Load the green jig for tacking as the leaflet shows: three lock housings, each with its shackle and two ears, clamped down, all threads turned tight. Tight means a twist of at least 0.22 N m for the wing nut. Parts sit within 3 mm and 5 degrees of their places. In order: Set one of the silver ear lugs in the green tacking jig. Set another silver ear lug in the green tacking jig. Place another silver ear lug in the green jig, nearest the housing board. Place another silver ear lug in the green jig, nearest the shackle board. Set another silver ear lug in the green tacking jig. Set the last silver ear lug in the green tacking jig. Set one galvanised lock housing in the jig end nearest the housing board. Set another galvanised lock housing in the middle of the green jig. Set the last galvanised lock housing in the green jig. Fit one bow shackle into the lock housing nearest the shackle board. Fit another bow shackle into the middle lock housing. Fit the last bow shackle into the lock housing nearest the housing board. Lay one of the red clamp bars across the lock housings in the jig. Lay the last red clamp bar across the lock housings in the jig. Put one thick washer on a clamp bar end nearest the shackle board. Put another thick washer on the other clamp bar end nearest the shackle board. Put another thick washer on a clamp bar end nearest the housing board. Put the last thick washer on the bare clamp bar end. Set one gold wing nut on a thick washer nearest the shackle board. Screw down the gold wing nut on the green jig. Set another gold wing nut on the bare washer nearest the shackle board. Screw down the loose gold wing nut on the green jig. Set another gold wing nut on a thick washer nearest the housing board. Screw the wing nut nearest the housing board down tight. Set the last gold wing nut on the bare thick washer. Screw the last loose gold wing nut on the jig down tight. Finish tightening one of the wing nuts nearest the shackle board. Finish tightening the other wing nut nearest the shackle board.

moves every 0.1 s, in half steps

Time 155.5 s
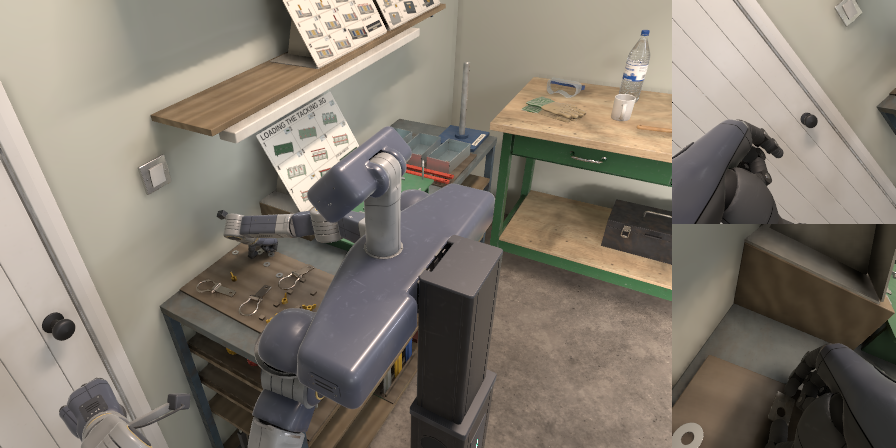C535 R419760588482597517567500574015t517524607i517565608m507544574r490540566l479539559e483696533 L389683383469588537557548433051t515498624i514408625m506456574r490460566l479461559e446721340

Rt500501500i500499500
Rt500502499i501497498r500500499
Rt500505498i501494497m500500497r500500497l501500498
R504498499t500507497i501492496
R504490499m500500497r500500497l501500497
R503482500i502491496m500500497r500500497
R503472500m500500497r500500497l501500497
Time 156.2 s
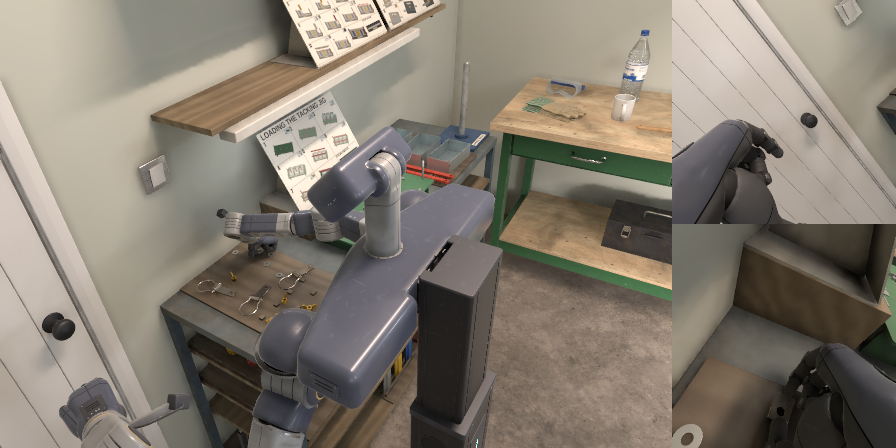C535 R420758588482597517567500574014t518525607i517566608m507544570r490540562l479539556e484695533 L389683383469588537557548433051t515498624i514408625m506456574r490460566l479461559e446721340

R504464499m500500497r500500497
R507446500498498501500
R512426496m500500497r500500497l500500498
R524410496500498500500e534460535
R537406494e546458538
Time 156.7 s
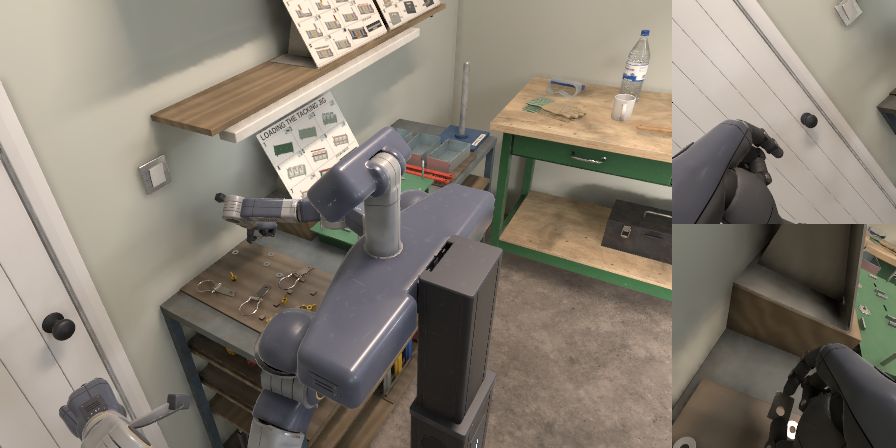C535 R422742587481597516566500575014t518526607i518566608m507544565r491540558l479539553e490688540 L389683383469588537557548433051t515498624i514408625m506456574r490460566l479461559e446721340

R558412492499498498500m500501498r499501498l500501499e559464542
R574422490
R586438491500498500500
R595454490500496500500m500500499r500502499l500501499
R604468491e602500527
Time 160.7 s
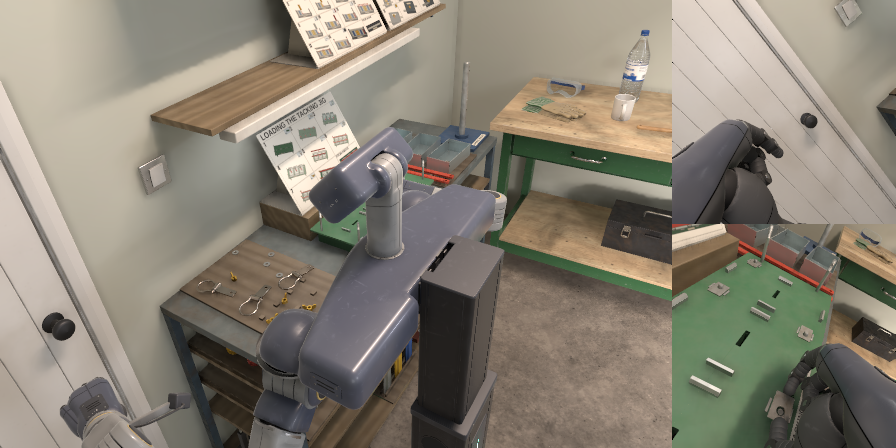C535 R525743602480597513556500583015t518526607i518566608m507545563r490542556l478541551e586691528 L389683383469588537557548433051t515498624i514408625m506456574r490460566l479461559e446721339

R502512499
hold
hold
hold
Rt500503498i500495498
Rt500500499i500499500
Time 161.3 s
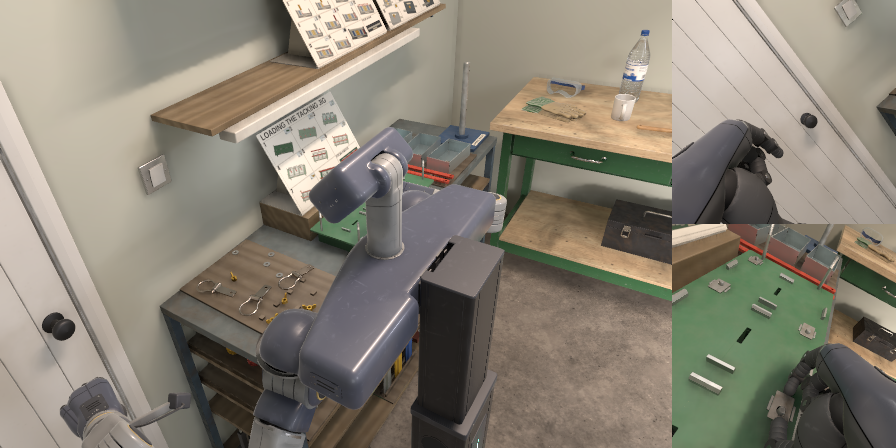C535 R526744602480597513556500583015t518526607i518566609m507545563r490542556l478541551e586692528 L389683383469588537557548433051t515498624i514408625m506456574r490460566l479461559e446721339

Rt500498500i500502500
Rt499497500i500503500
Rt499495500i500505499m500500501
Rt499495500i499508499m500499505r500499504l501498502
Rm500500506l500498505
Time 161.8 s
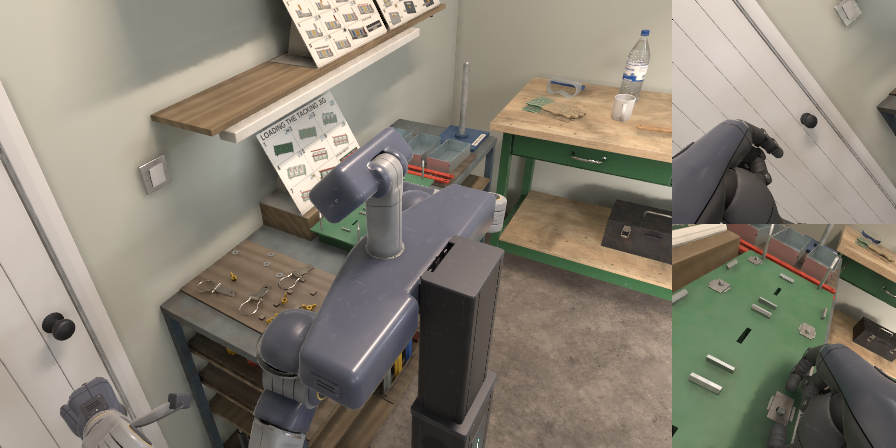C535 R526744602480597513556500583022t517521607i517571608m507544564r490542557l478540552e586692528 L389683383469588537557548433051t515498624i514408625m506456574r490460566l479461559e446721339

Ri499503500m500500506r500498507
Rm499500506r500499505l500500503
Rr500499505l501500502
R500494497m500499503r500500502
R500484497m500500502r500500502l500500502
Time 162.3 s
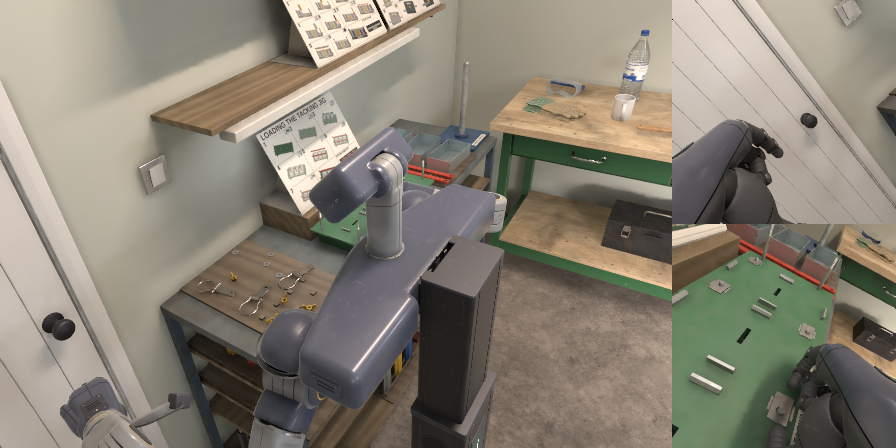C535 R525743602480597513556500583025t517519607i517574608m506543573r490540565l479539557e586692528 L389683383469588537557548433051t515498624i514408625m506456574r490460566l479461559e446721339

R502472499l500500502e502480503
R500458497499498498500e503470505
R496442491498488497500l500500501e507462503
R488428479497476492500
R480428468496466491500
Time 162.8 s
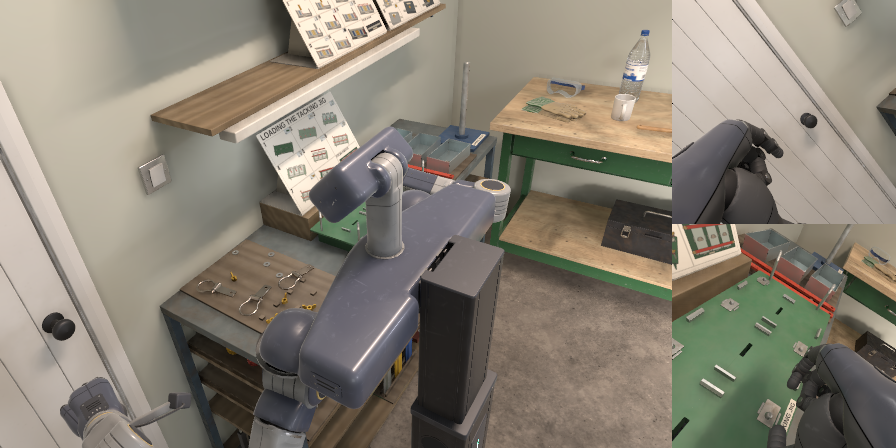C535 R524729599482598509545499589025t517519607i517574608m506544574r490540566l478539559e587684528 L389683384469588537557548433051t515498624i514408625m506456574r490460566l479461559e446721339

R471438459495460489500
R467454452495456489500e510460493
R463466447496454488500
R459472445498456487500
R456478440498456487500
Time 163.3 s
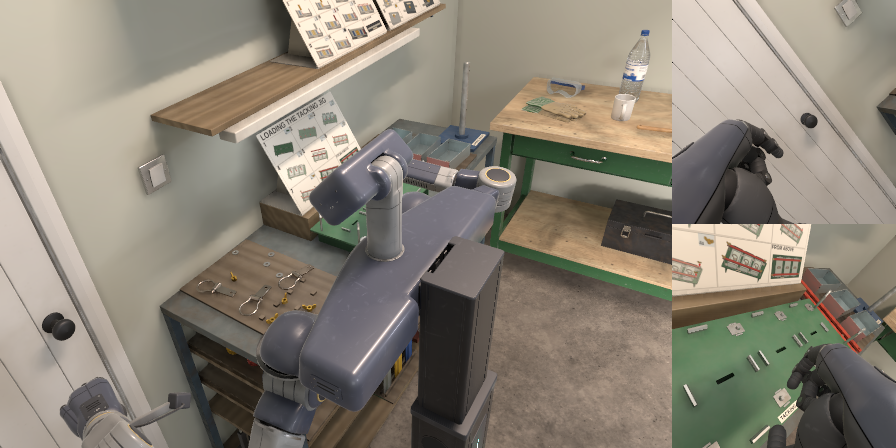C535 R514718585493600501506499600025t517519607i517574608m506544574r490540566l478539559e589675527 L389683383469588537557548433051t515498624i514408625m506456574r490460566l479461559e446721339

R455486436499458488500e495480503
R457492435500464490500e496482505
R463494443500474493500e488486511
R470498457499486496500e488490514
R482498474
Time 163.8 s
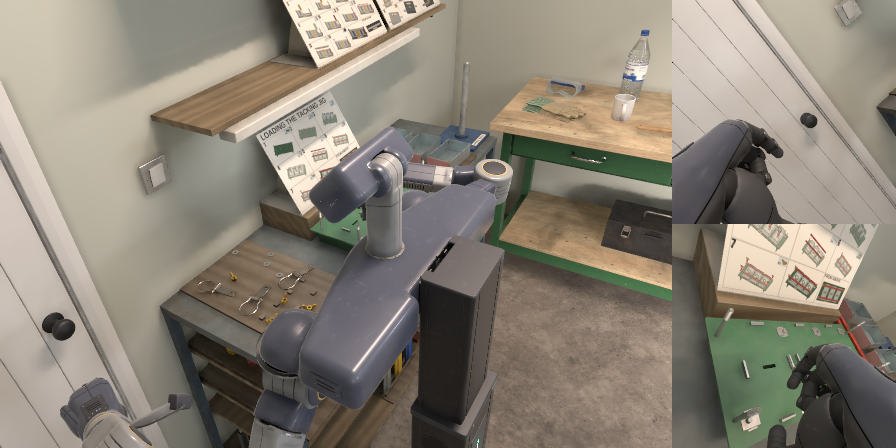C535 R504717571500600500481500598025t517519607i517574608m506544574r490540566l478539559e587671529 L389683383469588537557548433051t515498624i514408625m506456574r490460566l479461559e446722340

R494498487
hold
hold
hold
Rt500499501i500503501m500500501
Rt500491509i499515505m499504512r500499505l501500502
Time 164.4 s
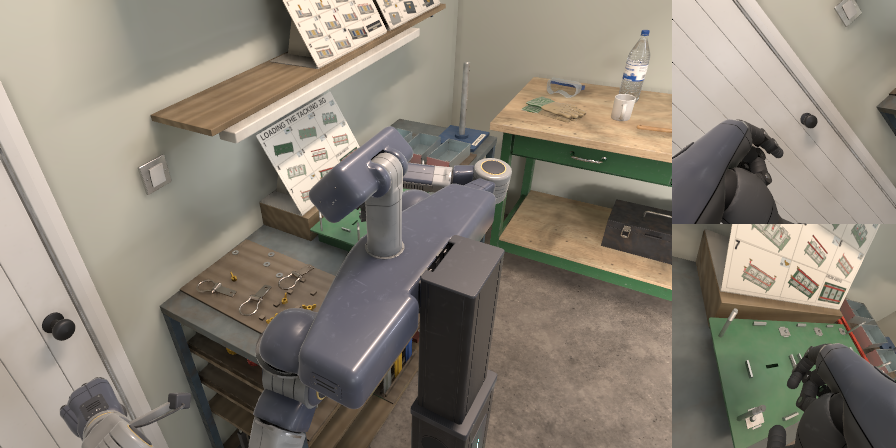C535 R503717570500600500481500598026t517519607i516575608m506544574r490540566l478539559e587670530 L389683383469588537557548433051t515498624i514408625m506456574r490460566l479461559e446721340

Rt500474514i501535506m498525534r498509529l501500515
Rt500459507i504545500m498564538r496543547l497521541
Rt497456491i505538493m499578520r494581534l490561539
Rt496470487m500557501r496574511l489584507
Rt498486490i502508496m500526493r502543494l491563485
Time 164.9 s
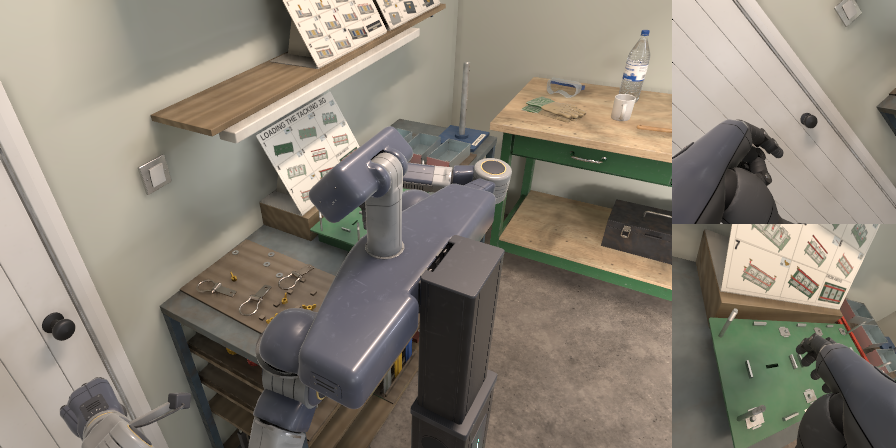C535 R503717570500600500481500598096t514468611i520628607m504623612r484617611l469610598e587670530 L389683383469588537557548433051t515498624i514408625m506456574r490460566l479461559e446721340

Rt501493494m500510495r503517493l499528480
Rt502498497r502510494l501508491
B500498500
Rl501501499 B500494500
Rl501500500 B500489500
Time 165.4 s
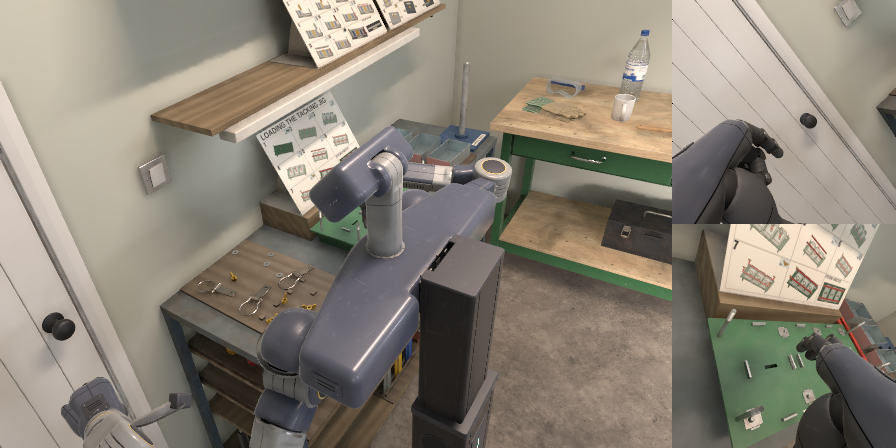C535 R504716571500600500481500598096t516464606i521630607m504630608r487630604l469625584e587670530 L389684384469588537557548433051t515498624i514408625m506456574r490460566l479461559e447721340

B500483500
B500477500
B500471500
B500465500
B500460500
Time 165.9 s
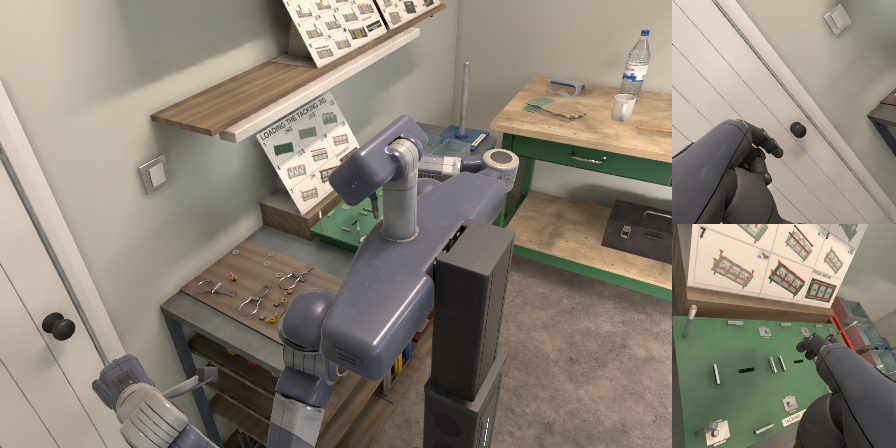C535 R513716584500600500481500598096t516464606i521630607m504630608r487630604l469625583e595670541 L398683397469588537557548433051t515498624i514408625m506456574r490460566l479461559e454721351

B500456500
B500452500
B500447500
B500443500
B499439500
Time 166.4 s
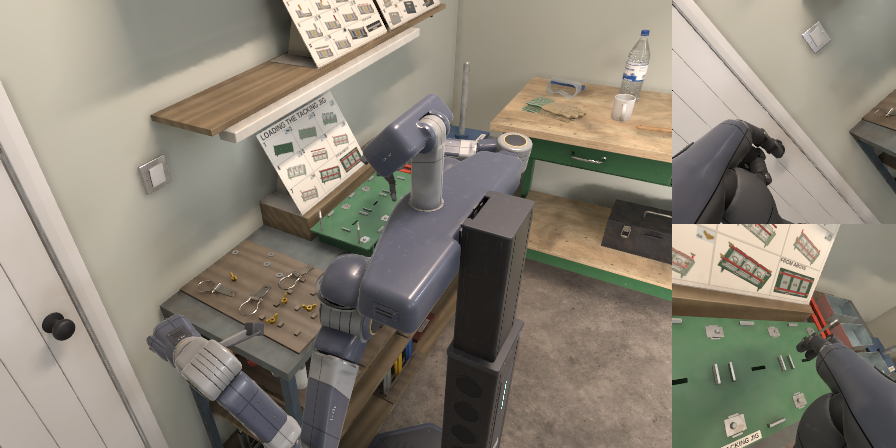C535 R529716607500600500481500598096t516464606i521630607m504630608r487630604l469625583e610670564 L414683420469588537557548433051t515498624i514408625m506456574r490460566l479461559e470721374

B499436500
B500433500
B500431500
B500430500
B500429500
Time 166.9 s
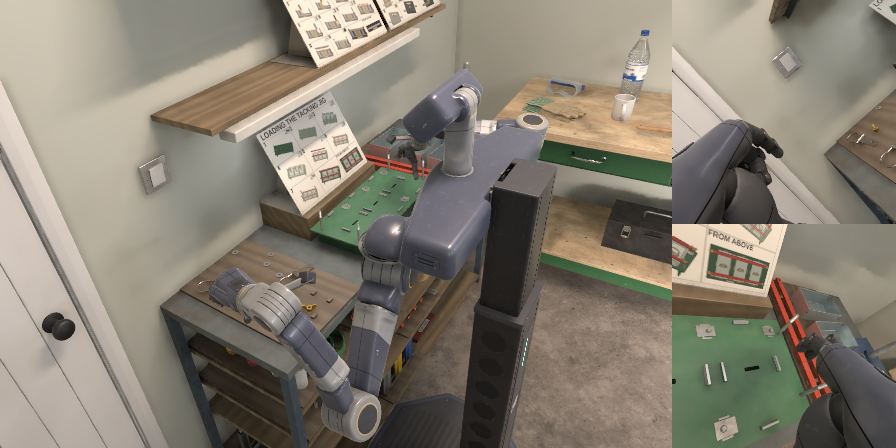C535 R551717638500600500481500598096t516464606i521630607m504630608r487630604l469625583e632670594 L436683451469588537557548433051t515498624i514408625m506456574r490460566l479461559e491721404

B500428500
B500427501
B500427501
B500427500
B500429500
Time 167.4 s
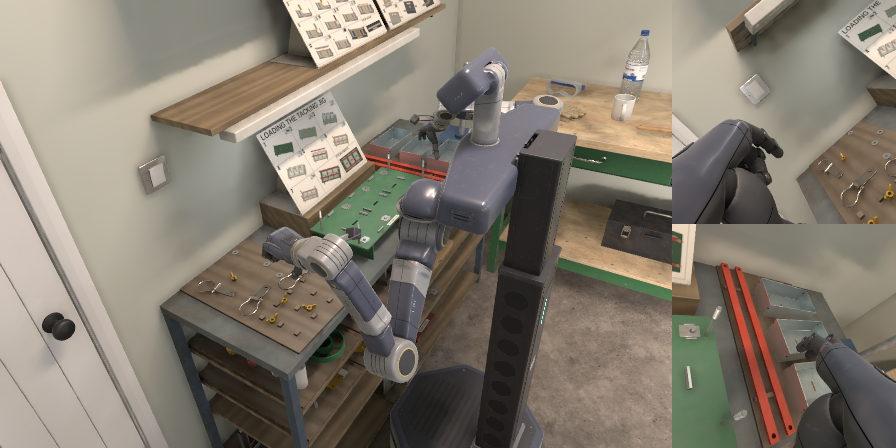C535 R571717667500600500481500598096t516464606i521630607m504630608r487630604l469625583e654670627 L457683480469588537557548433051t515498624i514408625m506456574r490460566l479461559e514721436

B500431500
B500433500
B499435500
B499438500
B500441500
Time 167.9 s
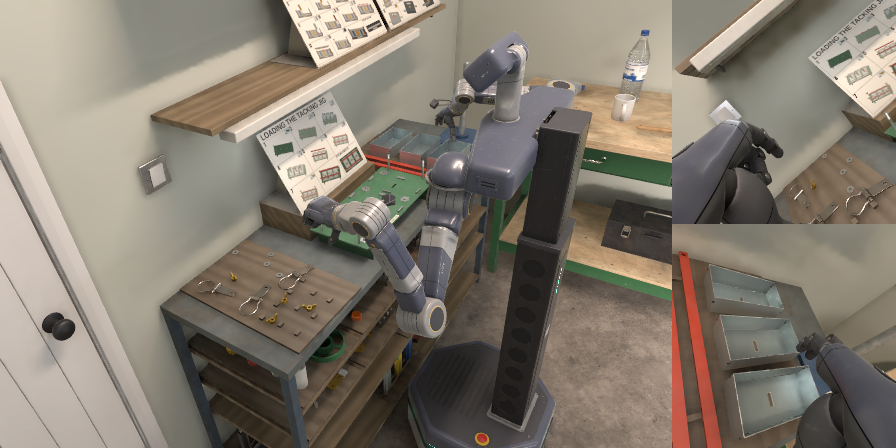C535 R592717697500600500481500598096t516464606i521630607m504630608r487630604l469625583e675670656 L478683510469588537557548433051t515498624i514408625m506456574r490460566l479461559e535721466

B500445500
B500450500
B500454500
B500459500
B500464500
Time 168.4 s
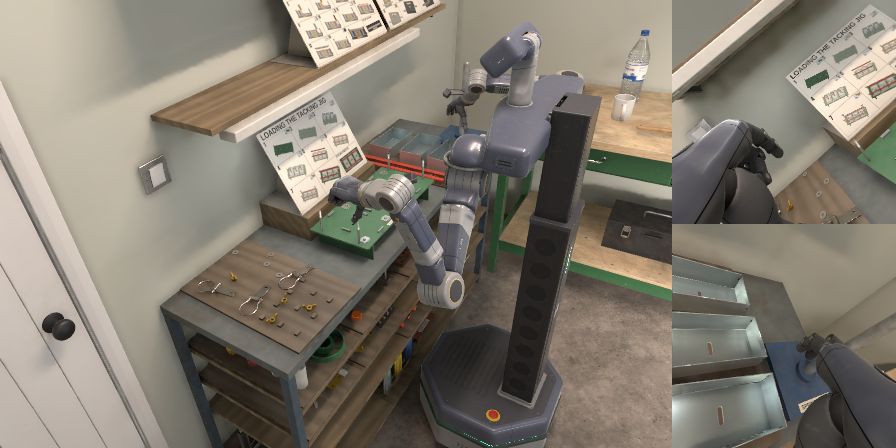C535 R608717721500600500481500598096t516464606i521630607m504630608r487630604l469625583e690670678 L494683534469588537557548433051t515498624i514408625m506456574r490460566l479461559e550721488

B500469500
B500475500
B500481500
B500486500
B500492500
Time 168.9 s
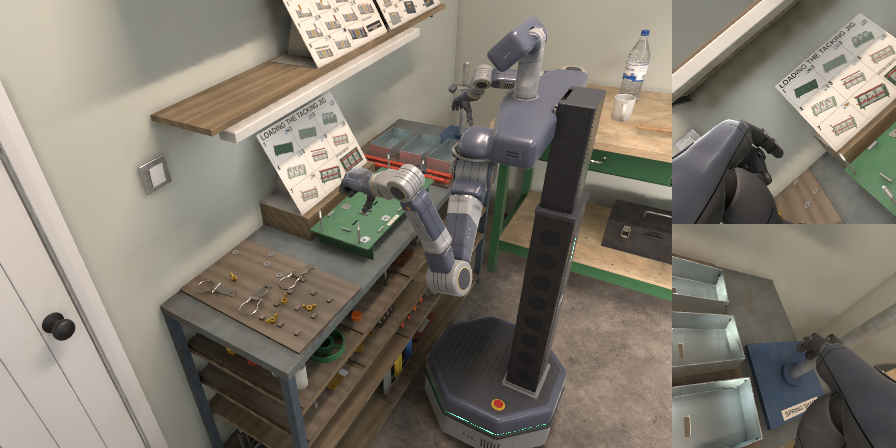C535 R615717730500600500481500598096t516464606i521630607m504630608r487630604l469625583e697670689 L500683543469588537557548433051t515498624i514408625m506456574r490460566l479461559e557721498

hold
hold
hold
hold
hold
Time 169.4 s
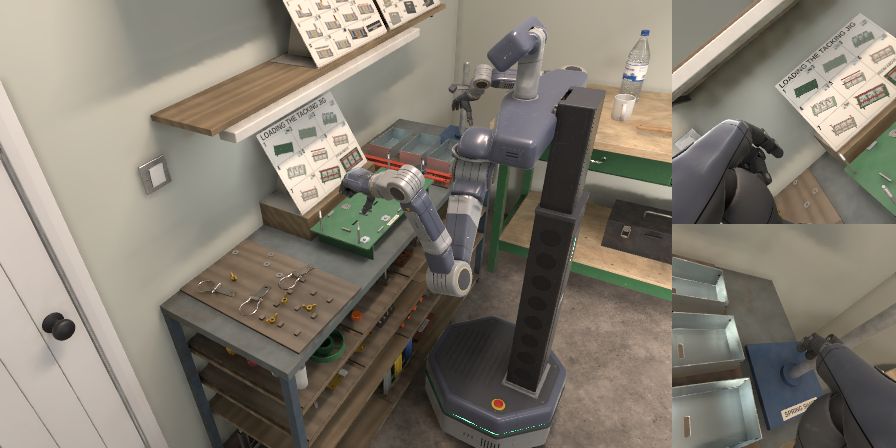C535 R614717730500600500481500598096t516464606i521630607m504630608r487630604l469625583e698670689 L500683543469588537557548433051t515498624i514408625m506456574r490460566l479461559e558721499

R490506502500498500500t499502502i500498502m500498502r501498503l501498502
R475514505500494500500t500509508i500489509m500490509r501489509l502491510
R455522509500484500500t500512510i500488510m500488510r500489510l502491510
R442528511500474500500t500510508i500488509m500488509r500488509l502491509
R438530512500464500500t500507505i500494504m500494504r500493505e471518528
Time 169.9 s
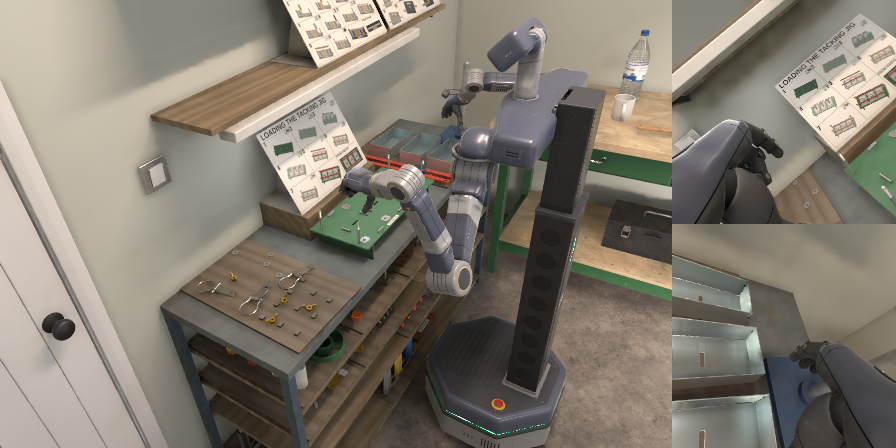C535 R603722732500600499467501594096t515475616i521617618m504617619r488618615l472615595e692674695 L500683543469588537557548433051t515498624i514408625m506456574r490460566l479461559e558721499

R440530512501458502500t500505503i500494504m500495504r500494504l500495504e473514521
R442528511501456502500t500504502i500496503m500496503r500496503l500496503
R444526510501456502500t500504502
R442528511501456502500t500499500i500496502m500497501
R440530512501458502500t500502500i500495502m500497501
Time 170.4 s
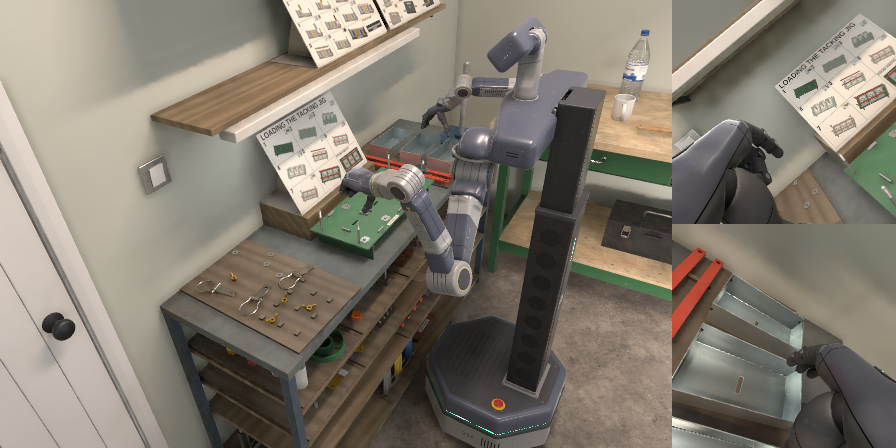C535 R587730735500600500431500573096t515480619i521611622m504612623r488613619l472610598e684679701 L500683543469588537557548433051t515498624i514408625m506456574r490460566l479461559e557721499

R439530513500462500500t500500499i500500499m500499500
R440528512500468500500t500502501i500502499m500501500e454514525
R452522509501480502500e458510520
R467516506501492502500e472510512
R484508501
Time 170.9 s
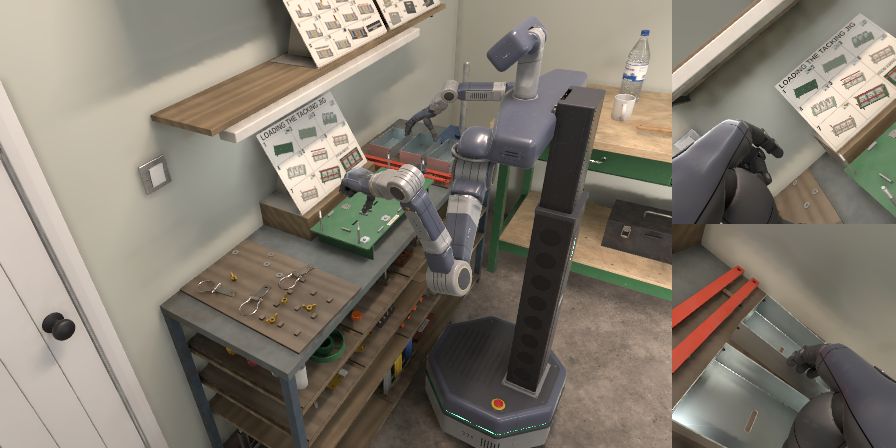C535 R574737738500600500418500558096t515482620i521612621m504612623r488613619l472610598e673683707 L500683543469588537557548433051t515498624i514408625m506456574r490460566l479461559e558721499

hold
hold
hold
R502516499500498500500
R500534500
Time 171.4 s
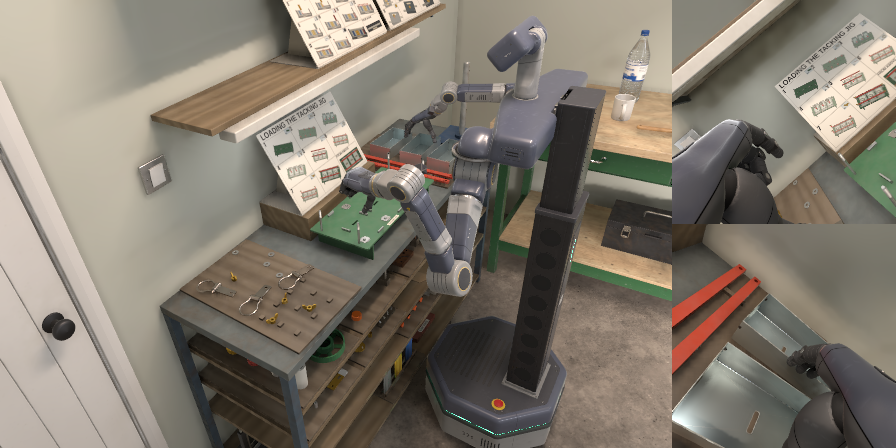C535 R574738738500600500418500557096t515482620i521612621m504612623r488613619l472610598e673684707 L500683543469588537557548433051t515498624i514408625m506456574r490460566l479461559e558721499

R500548500
R502552499
R502544499e496518498
R502528499
R502512499
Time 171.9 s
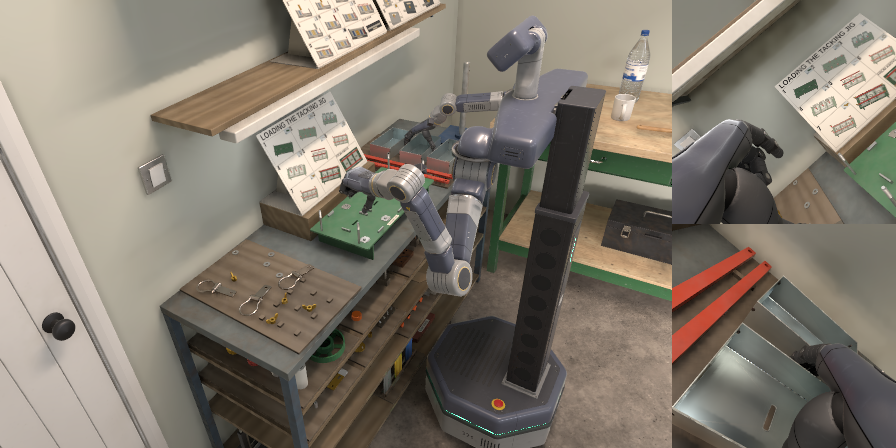C535 R573750738500600500418500557096t515482620i521612621m504612623r488613619l472610598e672690706 L500683543469588537557548433051t515498624i514408625m506456574r490460566l479461559e558721499

hold
hold
Rt500504502i500495503m500495502r500494503l500496503
Rt500505503i500494503m500494503r500493503l500495503
Ri500498501m500494502r500493502l500496503
Rt500501500m500495501r500494500l500496503
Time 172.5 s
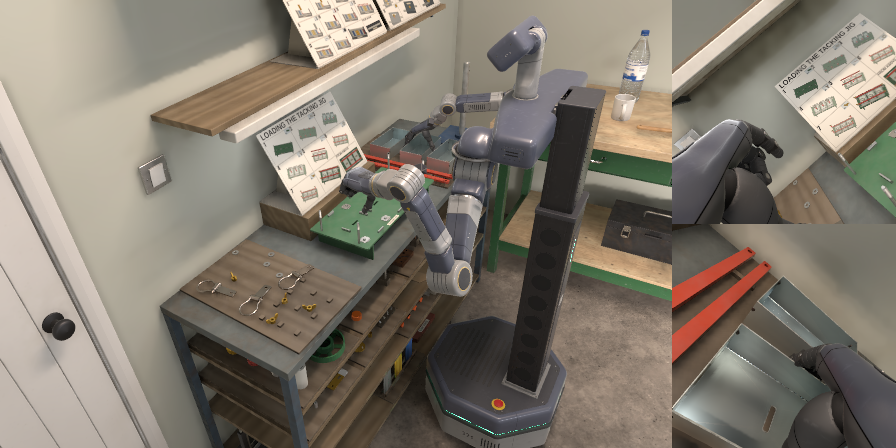C535 R573750738500600500418500557096t515481620i521612622m504607625r488606622l472606601e672690706 L500683543469588537557548433051t515498624i514408625m506456574r490460566l479461559e558721499

Rm500495500r500495500
Rm500495500r500495500l500497502
Rm500495500r500495500
Rm500495500r500495500l500499501
Rm500495500r499500500l500497502
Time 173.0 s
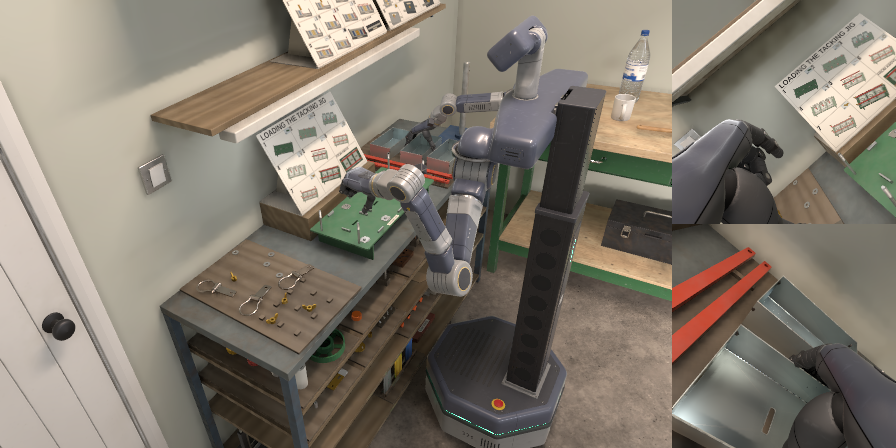C535 R573750738500600500418500557096t515481620i521610622m504599625r488599621l472602604e672690706 L500683543469588537557548433051t515498624i514408625m506456574r490460566l479461559e558721499

Rt500508502i500493502m500499500r500499500l500496502
Rt500522505i500486504m500496500r500497501
Rt500535505i500480505m500492500r500495501
Rt499538504i499478505m500489500r500495501l500497501
R502496499
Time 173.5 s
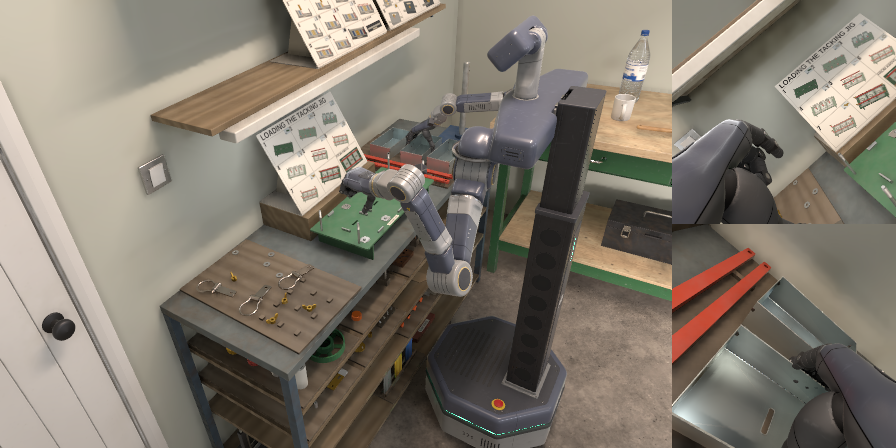C535 R574750738500600500418500557096t517487621i521608623m504597625r487597622l472599605e672690706 L500683543469588537557548433051t515498624i514408625m506456574r490460566l479461559e558721499

R502486499i500478505
R502476499t497535503l501498501
R502466499t495535503l501499500
R502452499
R502438499t494535503l500497501
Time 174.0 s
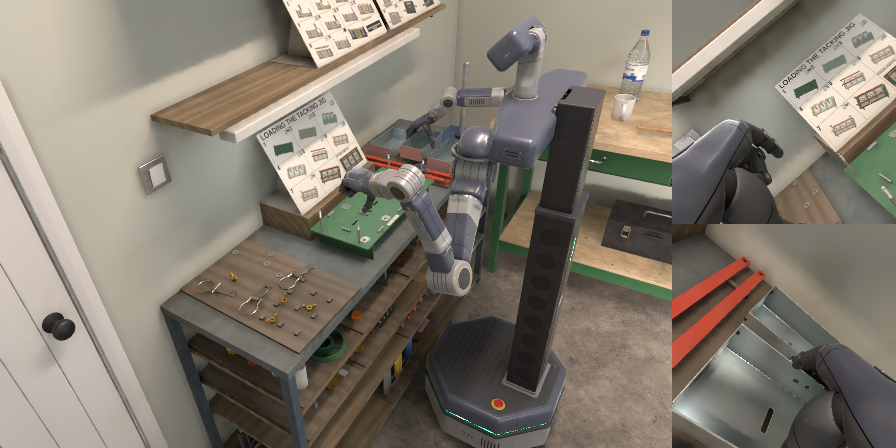C535 R574742738500600500418500557096t518487622i521609623m504598625r487598622l472599605e672687706 L500683543469588537557548433051t515498624i514408625m506456574r490460566l479461559e558721499

R500424500e502458506
R499414498500498500500t493535503r501495500l500498501e502450506
R498406494500492500500e501452504
R496402488500484500500t492537503i501477506r501495500e498456504
R494406477500476500500e495462503 Le501498502
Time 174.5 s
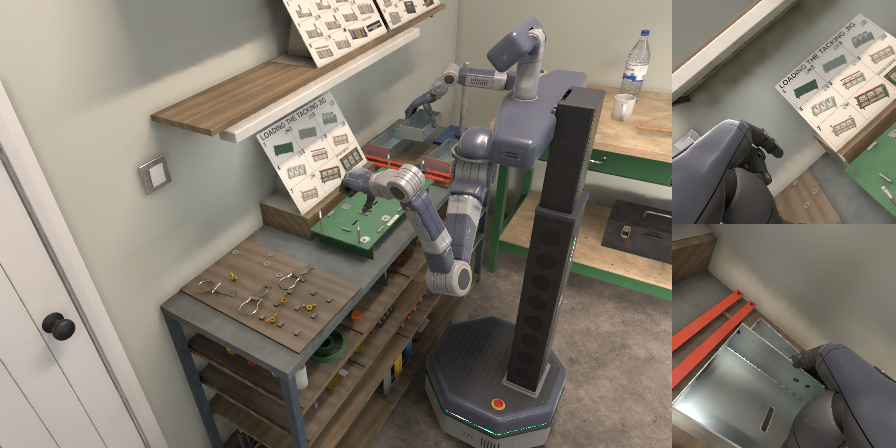C535 R573718737500600500413500550096t517485622i521610622m504599625r488599622l472600605e673676707 L500683543469588537557548433051t515498624i514408625m506456574r490460566l479461559e557721499

R488416465500470500500e492468503
R481440448500468500500t492536503m501488500e485482506
R473462433500468500500e483492507
R470480426500466500500e477498509
R471490427500466500500e477504509
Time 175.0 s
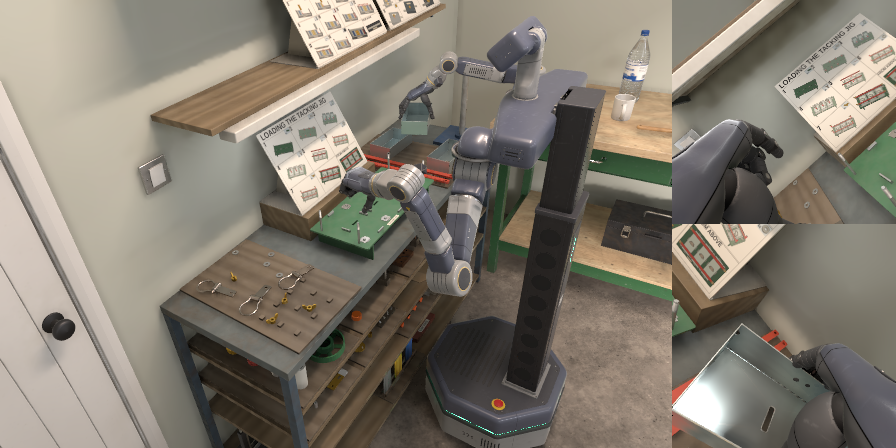C535 R566707721500600500402500521096t516485622i521610622m504600625r488600621l472601604e669671709 L500683543469588537557548433051t515498624i514408625m506456574r490460566l479461559e558721499

R474496431498466501500e477508509
R476498434498466501500
R476498434500464500500
R477498436500466500500
R475496437500466500500e462502509
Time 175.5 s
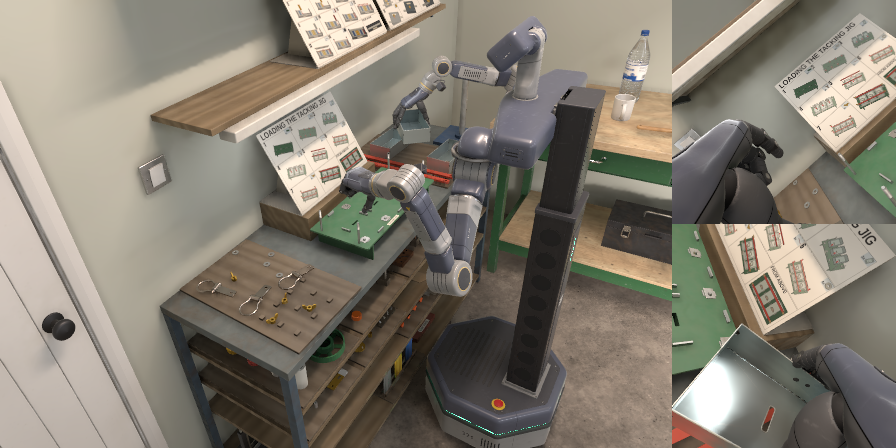C535 R559707703500600500401500488096t515485622i521610622m505600625r488600621l472601604e661674711 L500683543469588537557548433051t515498624i514408625m506456574r490460566l479461559e558721499

R475496437500466500500e462502509
R477496436500466500500e458506510
R477496436498466501500e454508508
R475496437500466500500e451504507
R475496437500466500500e447504505
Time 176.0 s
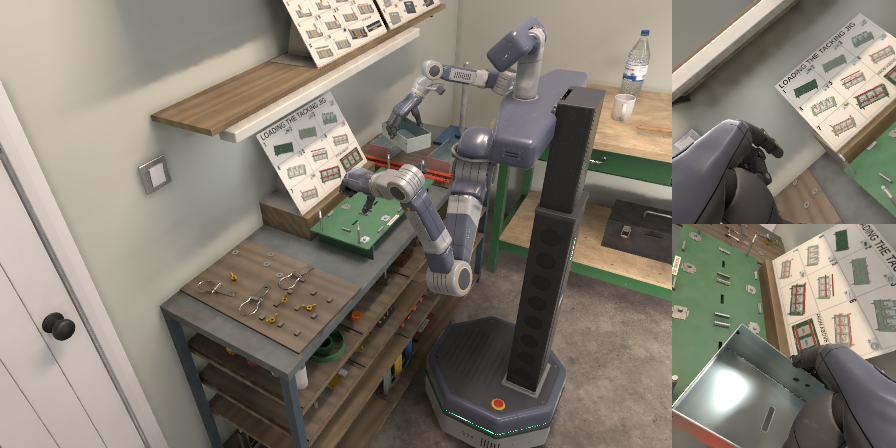C535 R552707686500600500410500457096t515485622i521610622m505600625r488600621l472601604e650675713 L500683543469588537557548433051t515498624i514408625m506456574r490460566l479461559e558721499

R475496432500466500500e443502503
R474498428500466500500t493535503i500476506m500487500r500493501l500497502e437502500
R472498425498466501500e436500498
R471498423498466501500
R470506421501468502500t495534503l499499501
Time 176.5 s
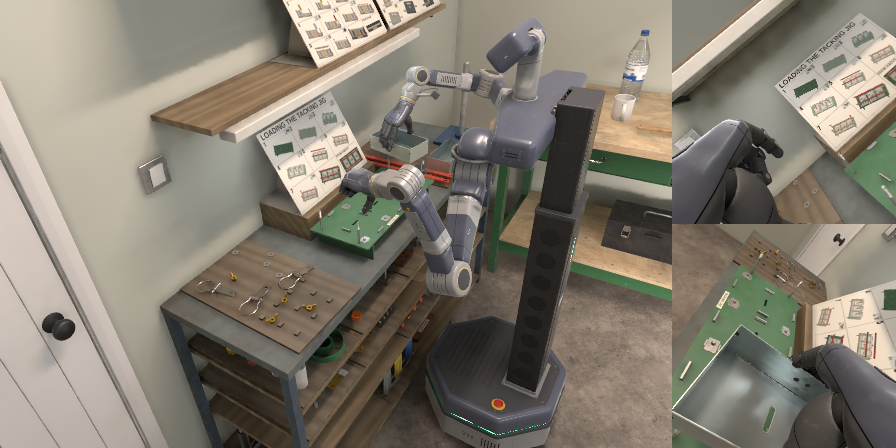C535 R544707666500600499428500430096t514485622i521610622m504600625r488600621l472602604e633676713 L500683543469588537557548433051t515498624i514408625m506456574r490460566l479461559e558721499

R470518421501470502500
R478540437500474500500e444520486
R486558456500478500500t496533503i500475506l499497502e462530487
R494566477498486501500e485534493
R500562493
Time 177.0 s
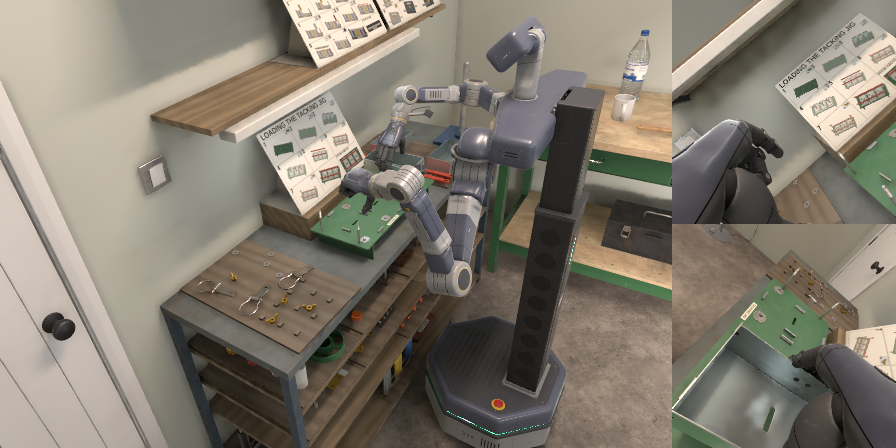C535 R539721653500600499443500418096t514485622i522610622m504600625r488600621l472602604e620682710 L500683543469588537557548433051t515498624i514408625m506456574r490460566l479461559e558721499

R502548499
R504534499501500502500
R504516499
R503502501t497533503l499498501
hold
hold
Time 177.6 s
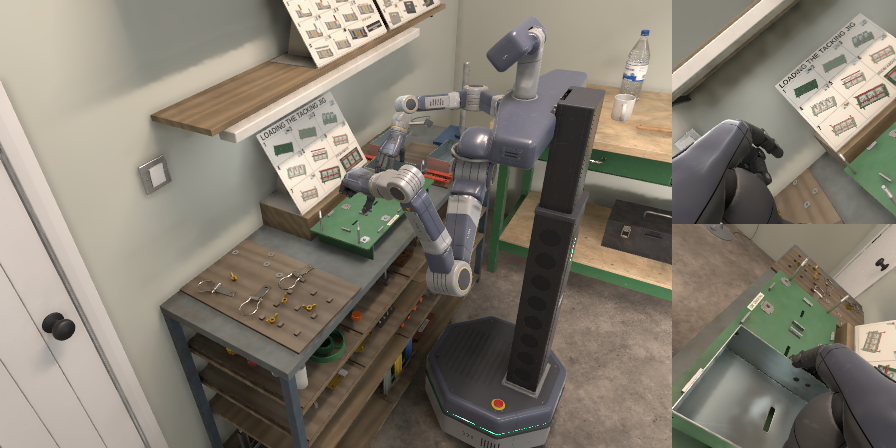C535 R539728653500600500443500418096t514486622i522610622m504600625r488600621l472602604e620687709 L500683543469588537557548433051t515498624i514408625m506456574r490460566l479461559e558721499

R503508501500498500500t498532503l499501500
R503520501
R504516499501498497500
Rt497531503l500496502
R503496501500500500500
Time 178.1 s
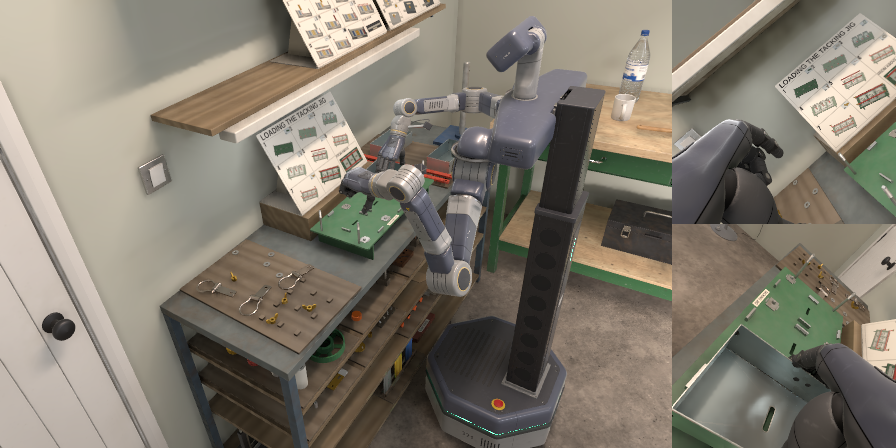C535 R539731653501600500445501417096t516486622i522611622m504600625r488600621l472602604e620689709 L500683543469588537557548433051t515498624i514408625m506456574r490460566l479461559e558721499

hold
R503498501m500486500l500496502
R504504502
R504510502500498500500
R501512502
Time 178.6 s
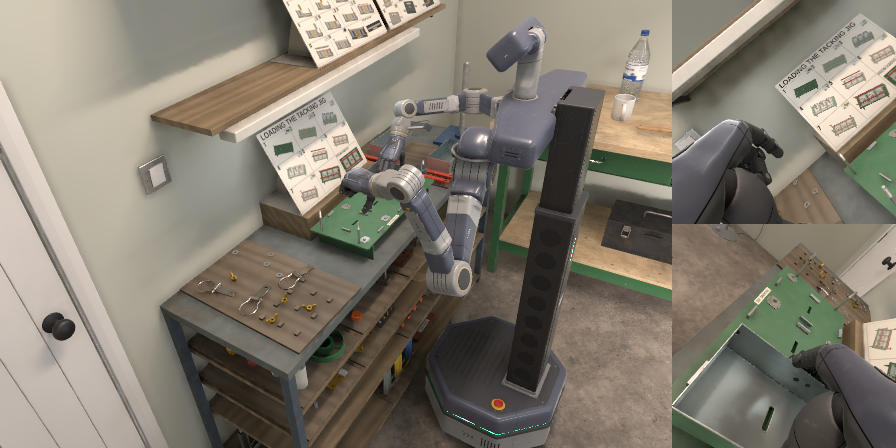C535 R539733653501600500445500416096t516486622i522611622m504600625r488600621l472601604e620690709 L500683543469588537557548433051t515498624i514408625m506456574r490460566l479461559e558721499

R502512499
R503506501
Rt494530503i499474506l501496502
hold
hold
R503502501t497515503i500487504m500493500r500496501l500498501
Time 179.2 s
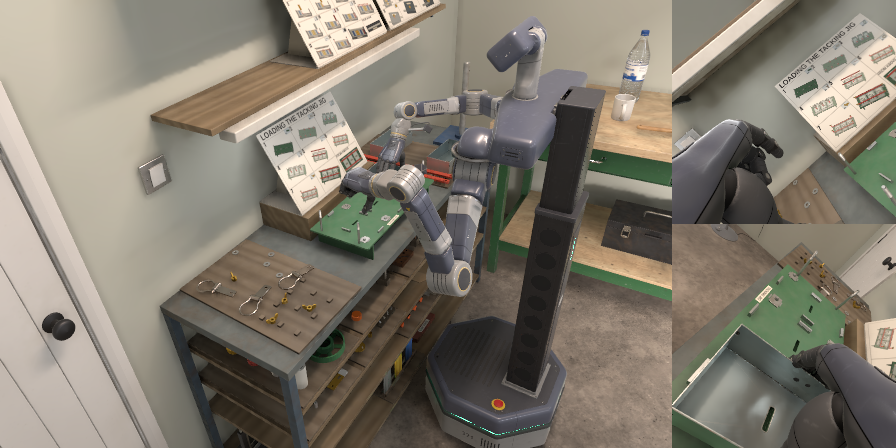C535 R539734653501600500445500416096t516486622i521610622m504600625r487600621l472601604e620691709 L500683543469588537557548433051t515498624i514408625m506456574r490460566l479461559e558721499

Rt501500500i501500500m500499500r501500500l499500500
Rt500499500i500502499m500501500r500502500l500501499
Rt499498499i500502498m500503500r500503500l500502499
R503502501t499499500i500504498m500504500r500504500l500503498
Rt499499499i500510494m500509498r500510497l500506496
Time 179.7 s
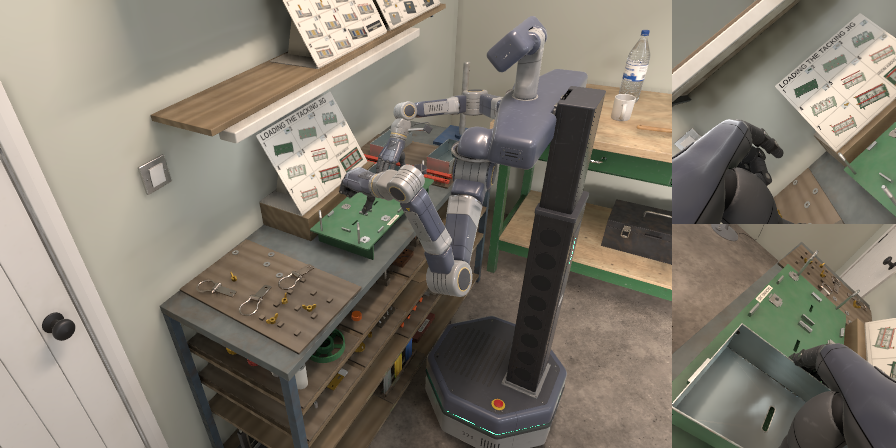C535 R539734653501600500445500416096t517478619i521614621m504604625r488604621l472603603e620691708 L500683543469588537557548433051t515498624i514408625m506456574r490460566l479461559e558721499

Rt498500499i500508494m500508497r500509497l500509494
Rt498501499i500506494l500509493
Rt498503500i500499499l499506496
Rt498503499i500494502l499502499
Rt500503501i500493504m500501500l499500500
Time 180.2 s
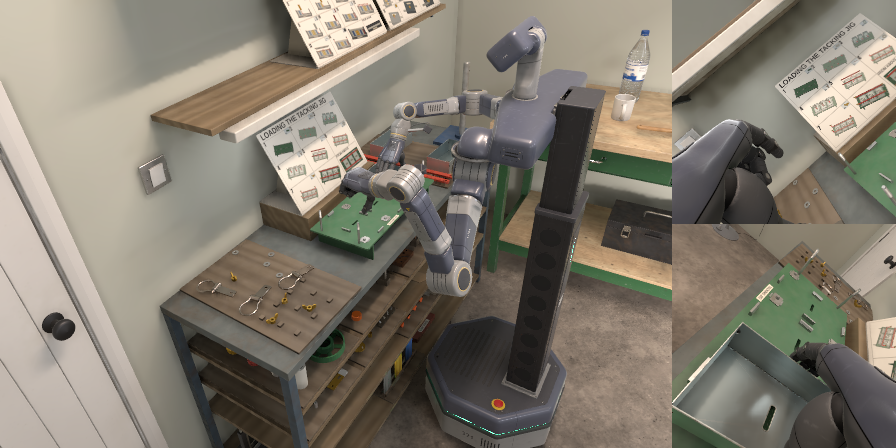C535 R539735653501600500445501416096t514480618i521615619m504611622r488612619l472611598e620691708 L500683543469588537557548433051t515498624i514408625m506456574r490460566l479461559e558721499

hold
hold
hold
R503494501e498492501
R503484501e499486503
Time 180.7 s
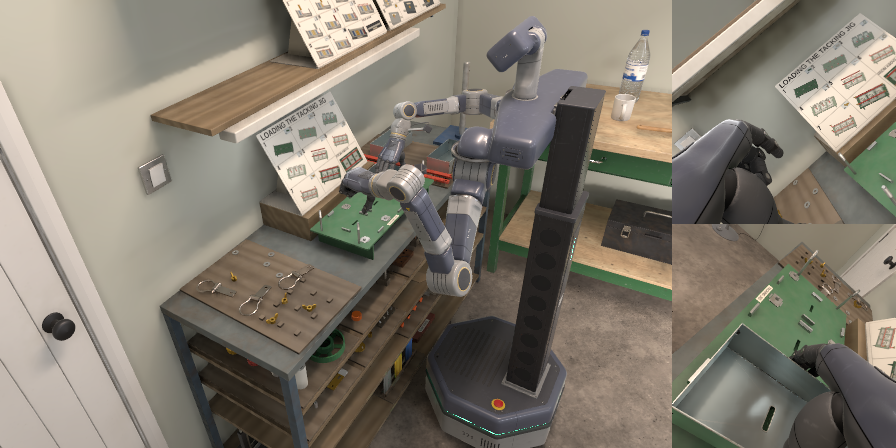C535 R539734653501600500445500416096t515482620i521612621m504612622r488612619l472610599e620690709 L500683543469588537557548433051t515498624i514408625m506456574r490460566l479461559e558721499

R503470501e497482502
R502454499e495476503
R502448503
R504450512
R506462533500504500500
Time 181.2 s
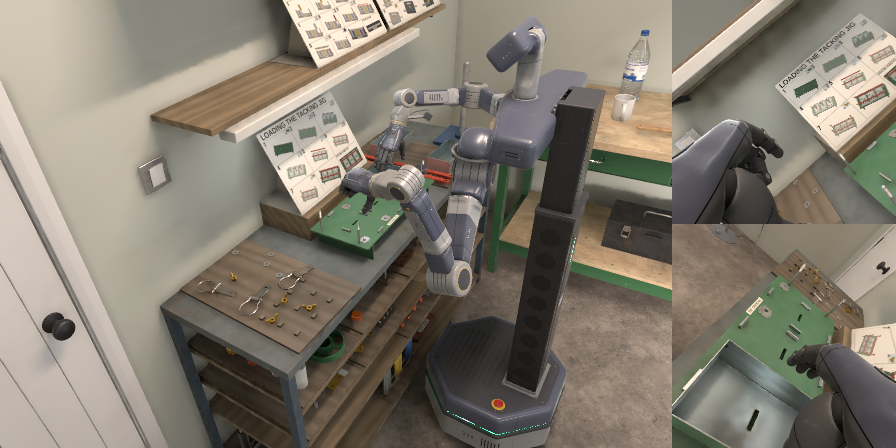C535 R539722655501600500445500417096t515482620i521612621m504612622r488612619l472610599e620684709 L500683542469588537557548433051t515498624i514408625m506456574r490460566l479461559e558721499

R508480560500512500500
R508494585500522500500e545496512
R509502601498534501500e555496513
R510506605500544500500e558500511
R509510601500548500500e556504507
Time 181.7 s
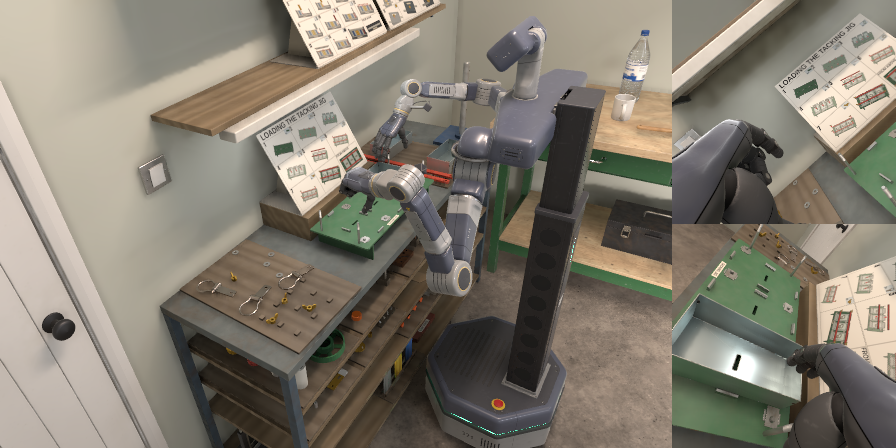C535 R541722680501600499423500436096t515482620i521612621m504612622r488612619l472610599e632684712 L500683543469588537557548433051t515498624i514408625m506456574r490460566l479461559e558721499

R507512595501550502500e548496506
R508514589503550501500
R508512582500550500500
R509512579500550500500
R508514578501550502500
